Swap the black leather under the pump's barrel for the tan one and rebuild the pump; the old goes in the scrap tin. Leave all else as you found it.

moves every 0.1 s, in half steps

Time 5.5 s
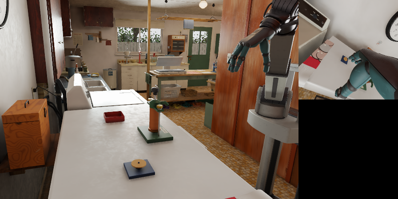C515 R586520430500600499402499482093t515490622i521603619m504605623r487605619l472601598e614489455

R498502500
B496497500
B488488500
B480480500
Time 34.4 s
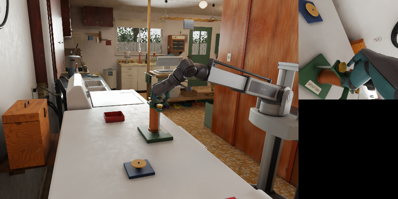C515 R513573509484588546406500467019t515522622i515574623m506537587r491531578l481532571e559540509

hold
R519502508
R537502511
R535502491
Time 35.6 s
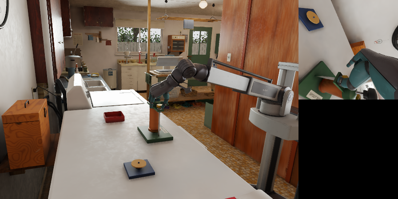C515 R510573500485588545405501467023t526516622i515572623m506536587r491531578l481532571e556540500

R483506560t491506499
R521508560t487508500
R558506547t485516498
R563502505t494508499
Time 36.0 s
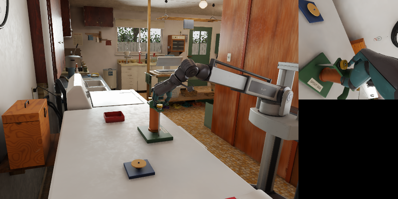C515 R515573510485588545405500468019t516521622i515573623m506537587r491531578l481532571e561540510

R537500469t498500500
R520502450t501498500i501497500
R511504443i502490500
R471504450i503485500
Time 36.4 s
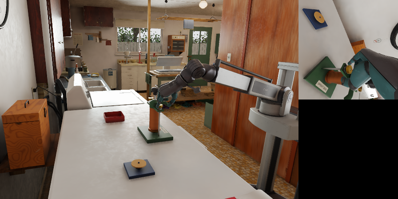C515 R521573502484588546405500468022t514522622i514581623m506537587r491531578l481532571e566540503

R431502466i502487499
R432504500i500498500
R461504532i499502500
R476504552
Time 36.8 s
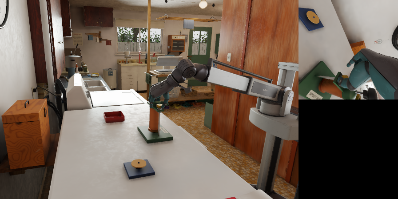C515 R511573500485588545405501467023t526516622i515572623m506536587r491531578l481532571e556540500

R483504560t491506500i500502500
R521506558t484509500
R558506547t484515499
R562504503t495507499
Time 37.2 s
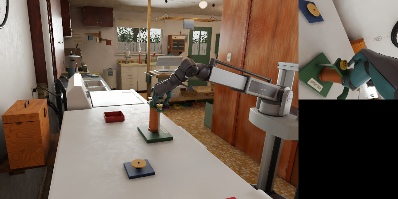C515 R517573510485588545405500467017t513523622i515574623m506536587r491531578l481532571e561540510

R537500469t501500500
R518502450t502498500
R511504443i502490501
R472504452i502485501
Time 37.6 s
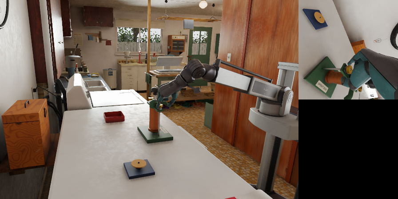C515 R521573501484588546405500467020t514522622i515577623m506536587r491531578l481532571e566540503

R429502468i501489500
R432502500i500498500
R461502532i500502500
R476504552
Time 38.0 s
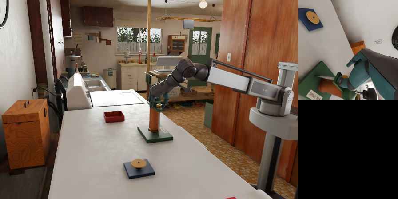C515 R511573499485588546405501467023t523516622i515572623m506536587r491531578l481532571e556539500

R483506560t491506500i500502500
R521508558t486510500
R558506545t485517498
R562502503t496507499
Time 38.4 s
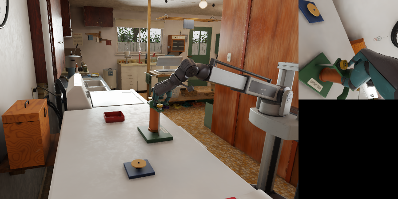C515 R515573510485588545405500468018t514522622i515574623m506536587r491531578l481532571e561540510

R537500469t501500500
R520502450t503497500
R513506443i502491500
R473504450i503486500
